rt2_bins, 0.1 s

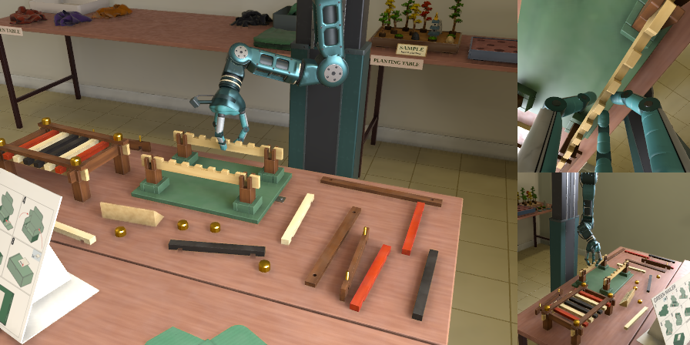R 262 -189 841, 9 -1 -100, -100 -1 -9, 26, tips 0 -22 153, 18 11 152, -18 11 152. Base. Camera 1479 405 1466, -82 -33 -47, -38 93 0

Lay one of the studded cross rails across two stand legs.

0 128 128 134 128 128 128 204 128 127 128 128 128 128 127 129 128 128 128 128
